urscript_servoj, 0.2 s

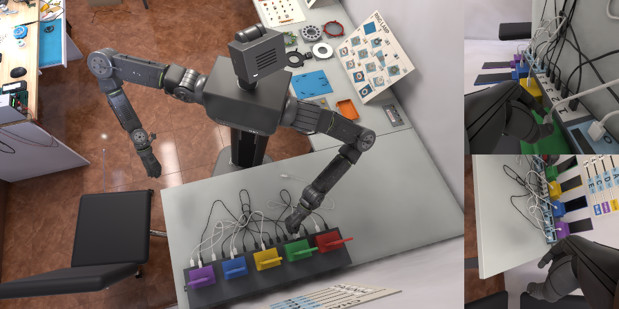R joints 2 101 -54 128 143 7 -113, 337 -340 966, 39 -18 -90, 42 91 0, 15, tips 13 20 105, 13 59 105, 6 37 62, -8 34 55, -18 33 50. L joints -33 54 -7 116 8 -17 -21, 389 329 891, 60 36 -71, -52 86 0, 3, tips 13 -27 104, 14 -48 106, 5 -37 55, -8 -35 49, -18 -34 44. Torso joints 857. Base. Camera 585 119 2103, -36 -12 -93, -30 95 -1
servoj([0.0297, 1.7679, -0.9495, 2.2354, 2.4989, 0.1160, -1.9758]) # right
rq_move(206) # right
set_thumb([0.013, 0.020, 0.105]) # right
set_index([0.013, 0.059, 0.105]) # right
set_middle([0.006, 0.037, 0.062]) # right
set_ring([-0.008, 0.034, 0.055]) # right
set_little([-0.018, 0.033, 0.050]) # right
servoj([-0.5761, 0.9409, -0.1284, 2.0249, 0.1324, -0.2976, -0.3690]) # left
rq_move(244) # left
set_thumb([0.013, -0.027, 0.104]) # left
set_index([0.014, -0.048, 0.106]) # left
set_middle([0.005, -0.037, 0.055]) # left
set_ring([-0.008, -0.035, 0.049]) # left
set_little([-0.018, -0.034, 0.044]) # left
set_torso([0.857])
set_base([0.000, 0.000, 0.0000])

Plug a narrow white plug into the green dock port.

servoj([0.0305, 1.7679, -0.9503, 2.2353, 2.4984, 0.1159, -1.9755]) # right
set_middle([0.006, 0.036, 0.061]) # right
set_little([-0.018, 0.033, 0.049]) # right
servoj([-0.5811, 0.9372, -0.1253, 2.0316, 0.1289, -0.3020, -0.3694]) # left
rq_move(255) # left
set_thumb([0.013, -0.033, 0.103]) # left
set_index([0.014, -0.043, 0.104]) # left
set_middle([0.005, -0.037, 0.054]) # left
set_little([-0.017, -0.034, 0.045]) # left
set_base([0.000, 0.000, 0.0001])
